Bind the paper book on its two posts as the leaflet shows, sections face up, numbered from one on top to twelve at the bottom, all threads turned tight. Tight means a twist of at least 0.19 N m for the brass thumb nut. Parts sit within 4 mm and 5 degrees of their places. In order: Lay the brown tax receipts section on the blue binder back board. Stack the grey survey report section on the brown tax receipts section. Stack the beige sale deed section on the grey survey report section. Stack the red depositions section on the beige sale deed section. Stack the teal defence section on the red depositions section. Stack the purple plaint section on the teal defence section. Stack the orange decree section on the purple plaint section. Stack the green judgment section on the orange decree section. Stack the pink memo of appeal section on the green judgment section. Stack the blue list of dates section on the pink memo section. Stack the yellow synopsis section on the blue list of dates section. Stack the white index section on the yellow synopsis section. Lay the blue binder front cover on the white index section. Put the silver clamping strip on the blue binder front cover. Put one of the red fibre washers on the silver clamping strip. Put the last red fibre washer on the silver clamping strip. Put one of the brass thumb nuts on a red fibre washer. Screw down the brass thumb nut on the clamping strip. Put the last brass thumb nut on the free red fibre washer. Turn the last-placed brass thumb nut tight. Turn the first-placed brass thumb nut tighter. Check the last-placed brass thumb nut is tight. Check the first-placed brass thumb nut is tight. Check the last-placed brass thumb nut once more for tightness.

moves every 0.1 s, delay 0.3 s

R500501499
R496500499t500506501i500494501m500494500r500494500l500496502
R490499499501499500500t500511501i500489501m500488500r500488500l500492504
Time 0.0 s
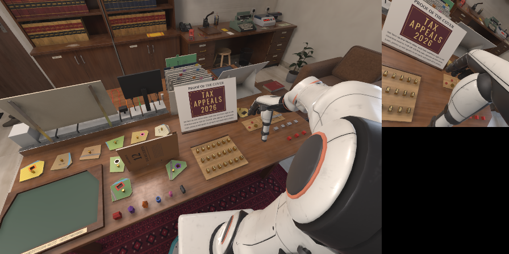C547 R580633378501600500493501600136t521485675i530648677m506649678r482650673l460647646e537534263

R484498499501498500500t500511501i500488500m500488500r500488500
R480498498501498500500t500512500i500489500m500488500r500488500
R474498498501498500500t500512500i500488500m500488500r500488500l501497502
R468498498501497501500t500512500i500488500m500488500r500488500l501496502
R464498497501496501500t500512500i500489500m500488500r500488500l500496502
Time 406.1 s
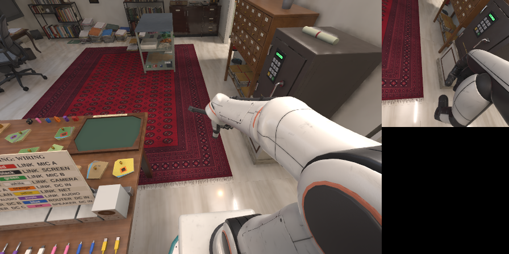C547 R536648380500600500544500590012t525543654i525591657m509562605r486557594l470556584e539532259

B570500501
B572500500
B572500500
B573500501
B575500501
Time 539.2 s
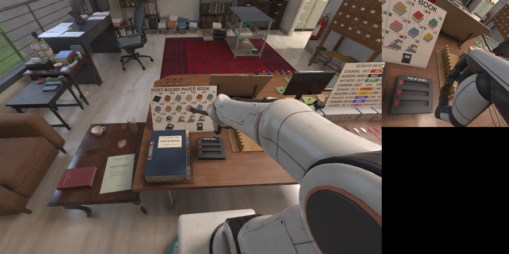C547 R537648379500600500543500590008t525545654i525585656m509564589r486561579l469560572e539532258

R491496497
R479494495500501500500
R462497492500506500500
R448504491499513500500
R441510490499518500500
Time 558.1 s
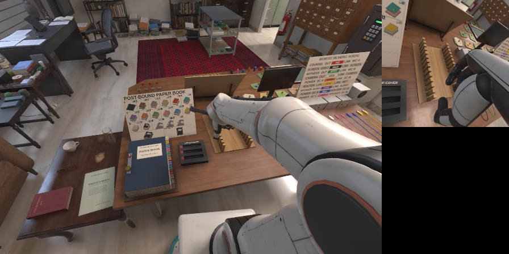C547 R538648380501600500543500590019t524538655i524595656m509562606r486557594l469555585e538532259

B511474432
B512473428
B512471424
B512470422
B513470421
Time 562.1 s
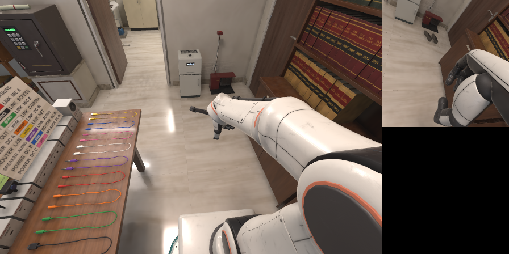C547 R537648380500600500543500590019t524538655i524595656m509562606r486557594l469555585e539532257

B552501500
B556501500
B559501500
B562501500
B564501500
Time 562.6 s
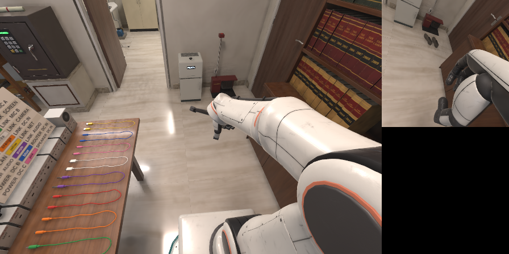C547 R537648380500600500543500590019t524538655i524595656m509562606r486557594l469555585e539532256

B566501500
B568501500
B569501500
B572501500
B573501500
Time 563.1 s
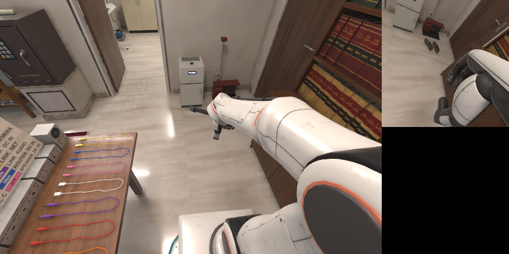C547 R537648380500600500543500590019t524538655i524595656m509562606r486557594l469555585e539532255

B574501500
B575501500
B574501500
B575501500
B575501500
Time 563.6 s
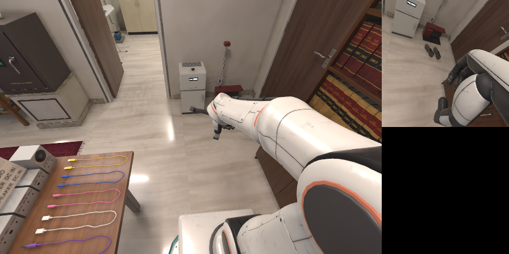C547 R537648380500600500543500590019t524538655i524595656m509562606r486557594l469555585e539532255

B574501500
B573501500
B572501500
B571501500
B569501500
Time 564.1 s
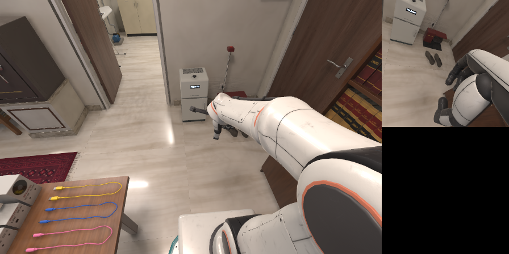C547 R537648380500600500543500590019t524538655i524595656m509562606r486557594l469555585e539532255

B566501500
B565501500
B562501500
B560501500
B556501500
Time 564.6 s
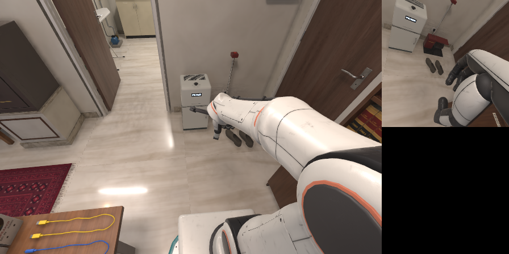C547 R537648380500600500543500590019t524538655i524595656m509562606r486557594l469555585e539532256

B553501500
B549500500
B547500500
B543501500
B538501500
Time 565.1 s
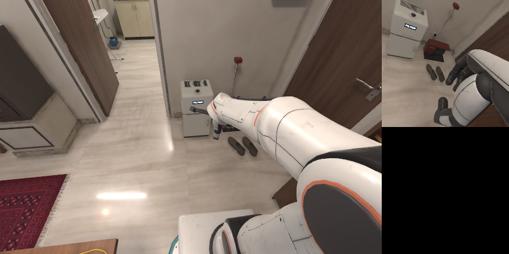C547 R537648380500600500543500590019t524538655i524595656m509562606r486557594l469555585e539532256

B534500500
B530500500
B526501499
B522501499
B518500500
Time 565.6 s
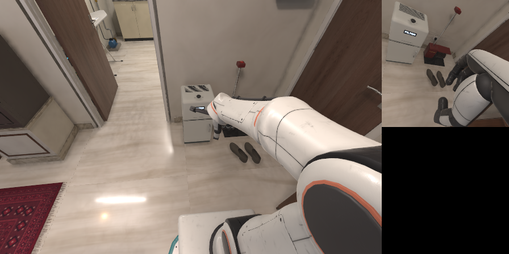C547 R537648380500600500543500590019t524538655i524595656m509562606r486557594l469555585e539532257

B513500501
B507500500
B503500500
B503500503
B506500509
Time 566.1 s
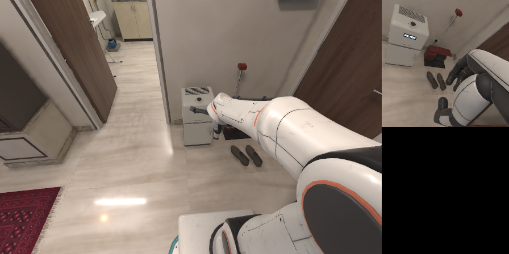C547 R537648380500600500543500590019t524538655i524595656m509562606r486557594l469555585e539532258

B512500515
B517500522
B522501529
B526501535
B531501541
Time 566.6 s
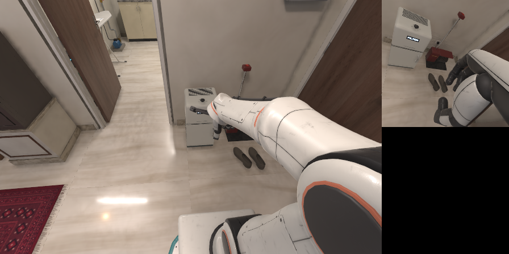C547 R537648380500600500543500590019t524538655i524595656m509562606r486557594l469555585e539532258

B535501547
B539502553
B543503558
B547503562
B550503567
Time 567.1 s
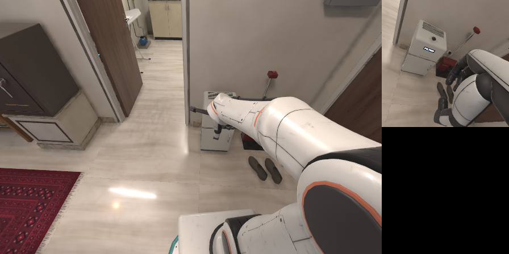C547 R537648380500600500543500590019t524538655i524595656m509562606r486557594l469555585e539532257

B553503571
B556504575
B557504576
B559504580
B561504582
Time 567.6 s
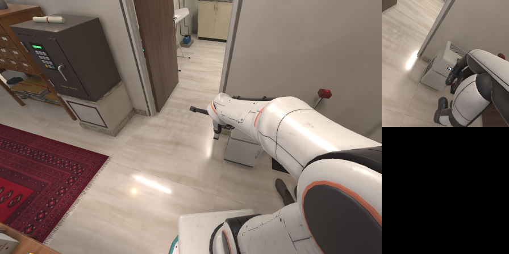C547 R537648380500600500543500590019t524538655i524595656m509562606r486557594l469555585e539532256

B562505582
B562505583
B562505584
B562505583
B561505582
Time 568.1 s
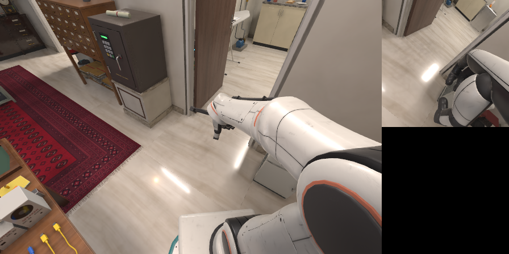C547 R537648380500600500543500590019t524538655i524595656m509562606r486557594l469555585e539532256

B560504581
B559504579
B557504577
B554504572
B551503569
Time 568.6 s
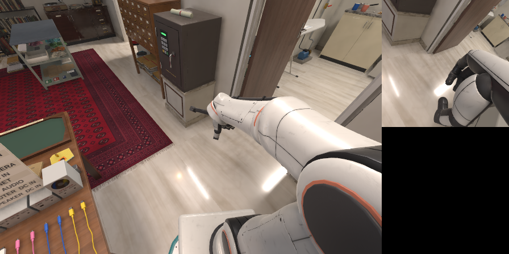C547 R537648380500600500543500590019t524538655i524595656m509562606r486557594l469555585e539532256

B549503566
B545503560
B541502555
B538502551
B533501545
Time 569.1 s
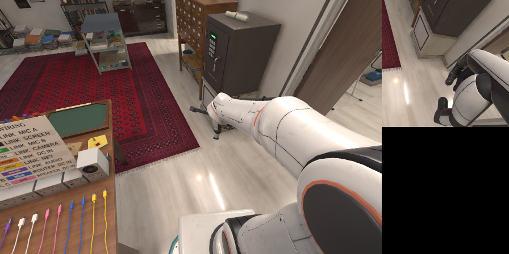C547 R537648380500600500543500590019t524538655i524595656m509562606r486557594l469555585e539532256

B529501539
B525501533
B519501526
B514500519
B510500513
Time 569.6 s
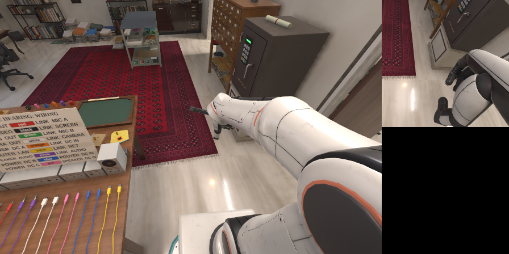C547 R537648380500600500543500590019t524538655i524595656m509562606r486557594l469555585e539532258

hold
B502500501
B504500500
B509500500
B513500500
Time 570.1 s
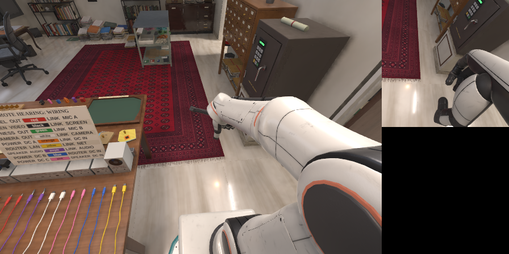C547 R537648380500600500543500590019t524538655i524595656m509562606r486557594l469555585e539532259

B518500500
B522500500
B525500500
B529500500
B533500500
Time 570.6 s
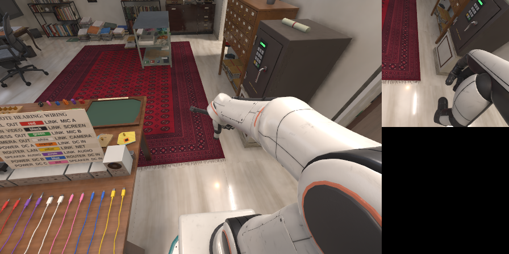C547 R537648380500600500543500590019t524538655i524595656m509562606r486557594l469555585e539532258

B537500500
B540500500
B545500500
B548500500
B551500500
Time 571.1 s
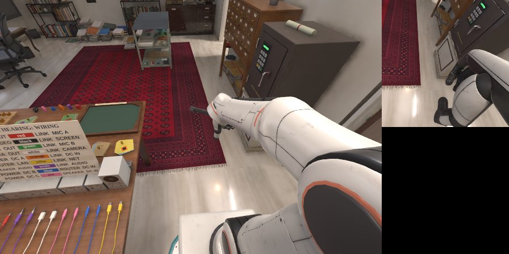C547 R537648380500600500543500590019t524538655i524595656m509562606r486557594l469555585e539532257

B553500500
B557500501
B559500501
B562500500
B564500500
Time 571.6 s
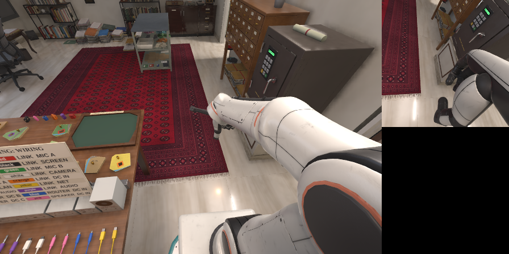C547 R537648380500600500543500590019t524538655i524595656m509562606r486557594l469555585e539532256

B566500500
B567500500
B570500500
B571500500
B572500501
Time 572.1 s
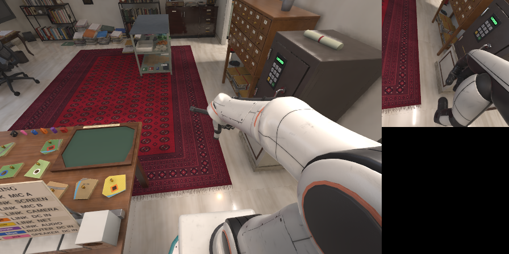C547 R537648380500600500543500590019t524538655i524595656m509562606r486557594l469555585e539532255

B573500501
B574500500
B574500500
B574500500
B574500500
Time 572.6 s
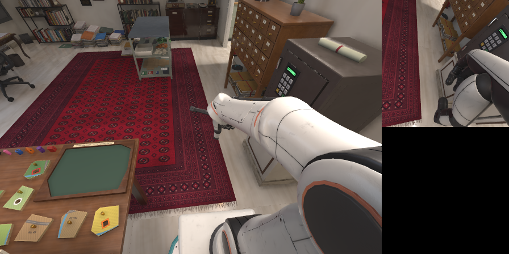C547 R537648380500600500543500590019t524538655i524595656m509562606r486557594l469555585e539532255

B576500501
B575500501
B573500500
B572500500
B572500500
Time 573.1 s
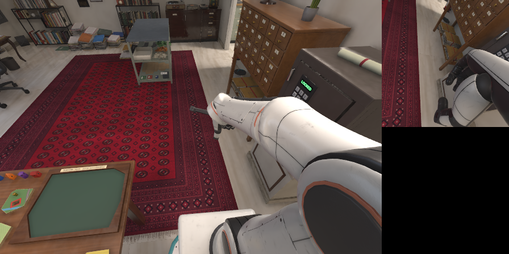C547 R537648380500600500543500590019t524538655i524595656m509562606r486557594l469555585e539532255

B570500499
B573500501
B570500501
B566500500
B561500500
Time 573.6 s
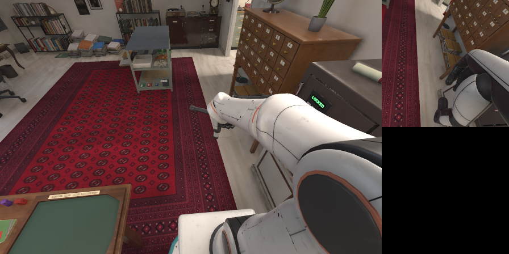C546 R537646386500600501543499590019t524538655i524595656m509562606r486557594l469555585e539533266

B556500501
B555500501
B553500500
B551500500
B548500500
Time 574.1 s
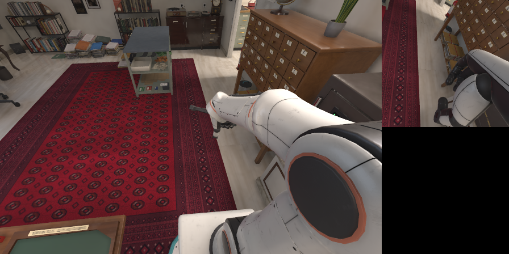C546 R537648386500600500543500590019t524538655i524595656m509562606r486557594l469555585e538533269

B545500500
B541500500
B537500500
B534500500
B531500500
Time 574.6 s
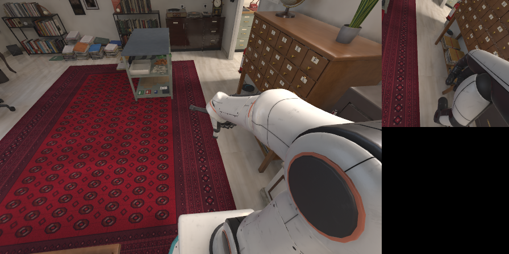C546 R537648386500600500543500590019t524538655i524595656m509562606r486557594l469555585e538533269

B531500498
B529500501
B522500502
B513500500
B506500500
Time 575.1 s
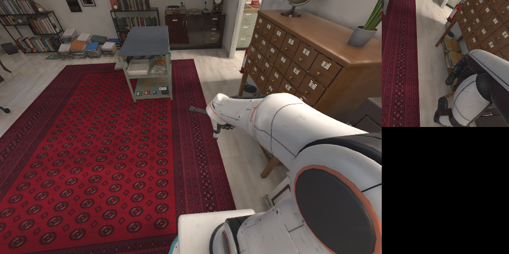C547 R537649381500600499543501590019t524538655i524595656m509562606r486557594l469555585e539534260

B502500500
hold
hold
hold
hold
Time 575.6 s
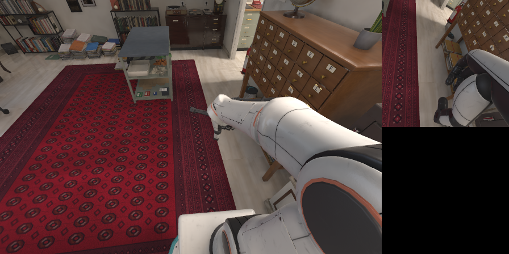C547 R537649380500600500543500590019t524538655i524595656m509562606r486557594l469555585e539534259

hold
hold
B504500504
B509500511
B514500518
B519501524
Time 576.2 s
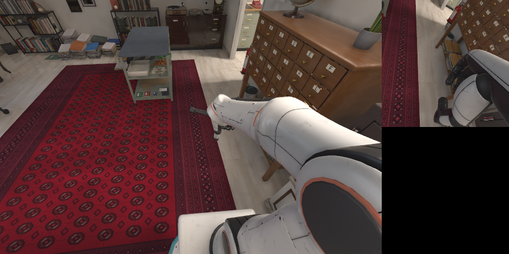C547 R537649380500600500543500590019t524538655i524595656m509562606r486557594l469555585e539534260

B524501531
B528501537
B533501543
B538502549
B542502554
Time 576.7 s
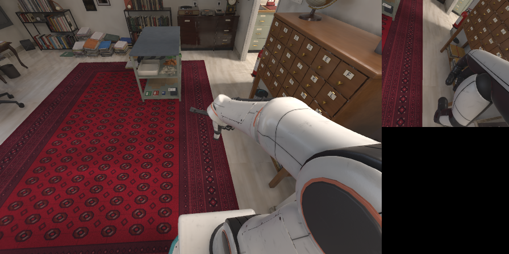C547 R537649380500600500543500590019t524538655i524595656m509562606r486557594l469555585e539534260

B546503560
B549503564
B553503569
B556504572
B558504575
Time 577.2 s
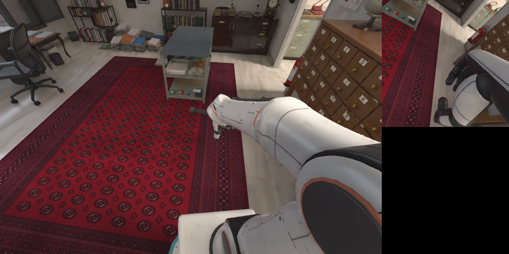C547 R537649380500600500543500590019t524538655i524595656m509562606r486557594l469555585e538534260

B560505577
B561505580
B562505582
B564505583
B565505584
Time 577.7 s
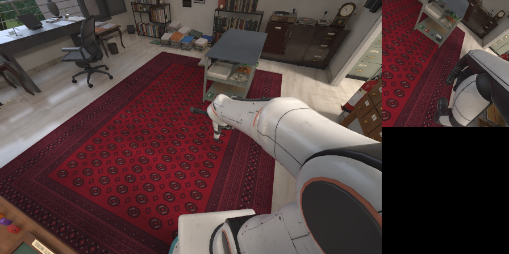C547 R537649380500600500543500590019t524538655i524595656m509562606r486557594l469555585e538534260

B565505584
B563505582
B563505582
B562505581
B560505577
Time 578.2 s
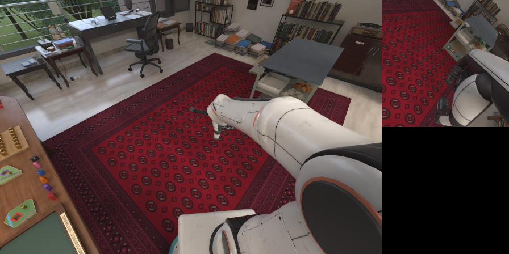C547 R537649380500600500543500590019t524538655i524595656m509562606r486557594l469555585e538534260

B558504575
B555504572
B552504568
B549503563
B546502560
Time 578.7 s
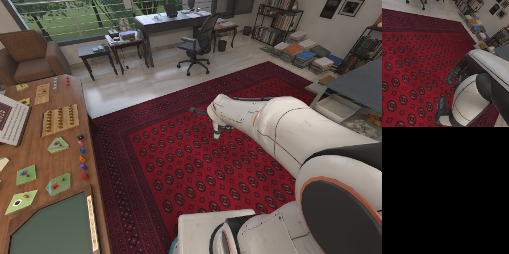C547 R537649380500600499543500590019t524538655i524595656m509562606r486557594l469555585e539534260

B542502555
B537502549
B533502543
B529501538
B524501531
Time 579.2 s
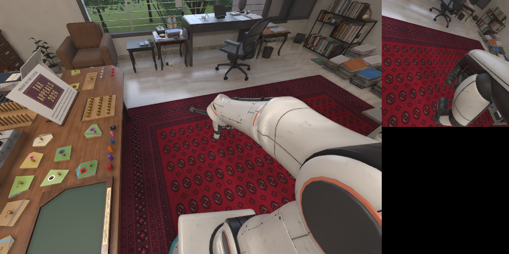C547 R537649380500600499543500590019t524538655i524595656m509562606r486557594l469555585e539534259

B518501524
B513500518
B509500511
hold
B502499501
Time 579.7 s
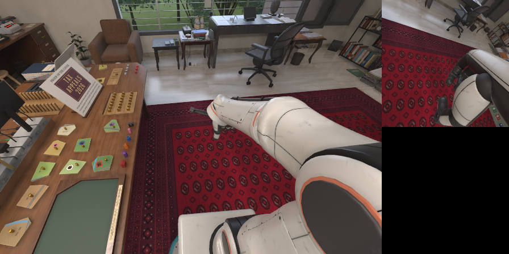C547 R537649380500600499543500590019t524538655i524595656m509562606r486557594l469555585e539534259

B505498502
B510496504
B515495506
B519493508
B522492509
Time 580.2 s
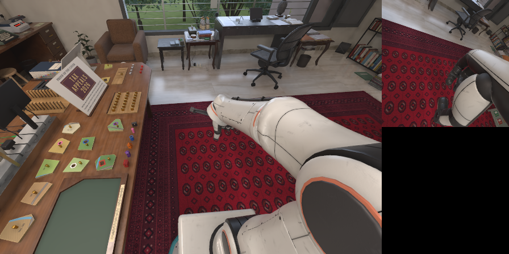C547 R537649380500600500543500590019t524538655i524595656m509562606r486557594l469555585e539534260

B527491511
B531489513
B534488515
B537487516
B541486517
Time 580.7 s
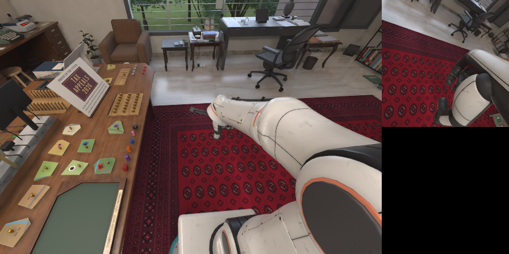C547 R537649380500600500543500590019t524538655i524595656m509562606r486557594l469555585e539534260

B545484519
B549483521
B552482522
B554482523
B557481524
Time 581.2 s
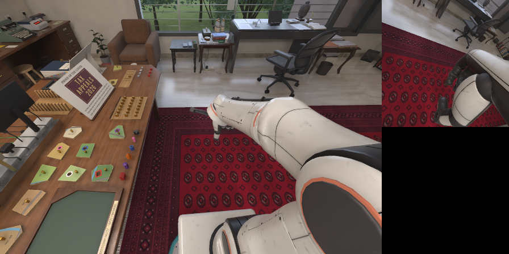C547 R537649380500600500543500590019t524538655i524595656m509562606r486557594l469555585e539534260

B559480524
B562479526
B563479527
B565478528
B566478528
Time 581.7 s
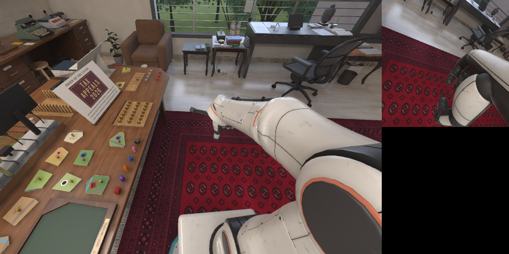C547 R537649380500600500543500590019t524538655i524595656m509562606r486557594l469555585e539534260

B568478528
B569477529
B570477530
B571476530
B571476529
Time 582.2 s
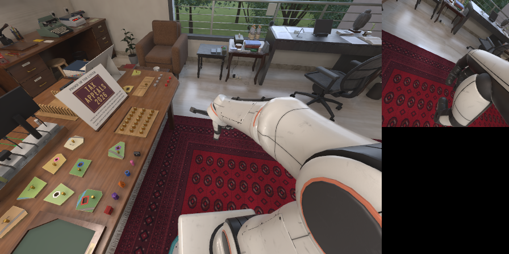C547 R537649380500600500543500590019t524538655i524595656m509562606r486557594l469555585e539534260

B571476529
B571476530
B569477530
B569477530
B569477529
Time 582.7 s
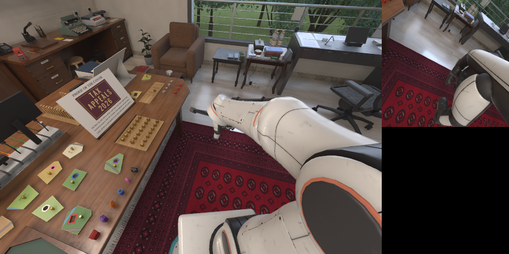C547 R537649380500600500543500590019t524538655i524595656m509562606r486557594l469555585e538534260

B567478528
B565479528
B564479527
B562479526
B560479525
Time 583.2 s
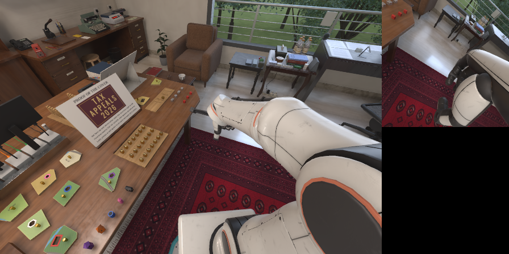C547 R538649380500600499543500590019t524538655i524595656m509562606r486557594l469555585e539534259

B558480524
B554482523
B552482522
B549484521
B546485519
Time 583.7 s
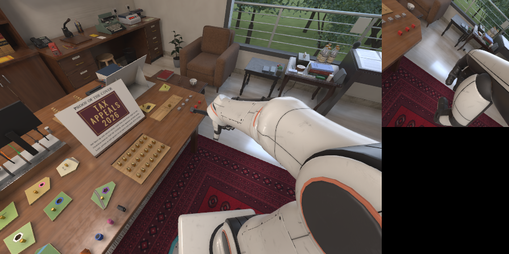C547 R537649380500600499543500590019t524538655i524595656m509562606r486557594l469555585e538534259

B542485517
B538486516
B535488515
B531489514
B527491512
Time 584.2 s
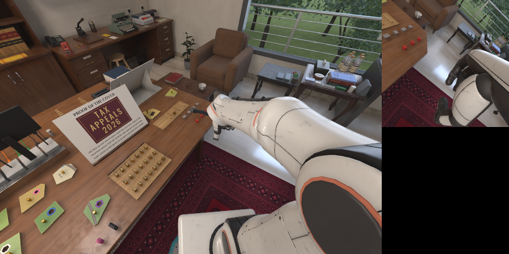C547 R537649380500600500543500590019t524538655i524595656m509562606r486557594l469555585e539534259

B523492510
B519493508
B515494506
B511496505
B507498503
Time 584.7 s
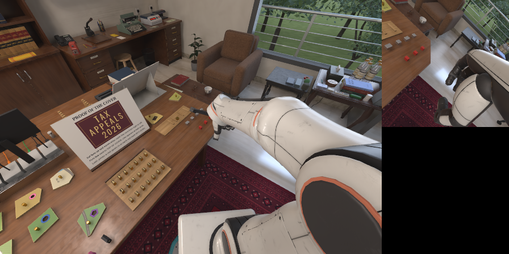C547 R537649380500600500543500590019t524538655i524595656m509562606r486557594l469555585e539534259

hold
hold
hold
R492499507
R482499517500498500500
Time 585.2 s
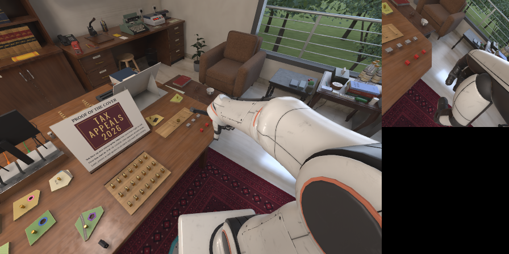C547 R537649380500600500543500590019t524538655i524595656m509562606r486557594l469555585e539534259

R471507531500489500500
R463517542500481500500
R462526547500477500500
R464530546501475501500
R471527538502478502500
